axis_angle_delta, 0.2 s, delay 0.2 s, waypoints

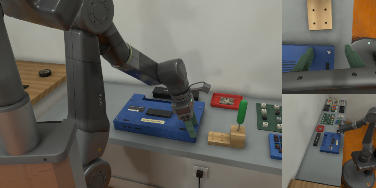R 287 -344 879, -8 -32 -95, -97 23 0, 68. Base. Camera -486 -192 1438, 88 3 -47, 0 -100 -5

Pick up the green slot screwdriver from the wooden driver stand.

position: 0.0 0.0 1.0; rotation: 0.23 -0.08 -0.97 0.2
base: 0.0 0.0 0.0
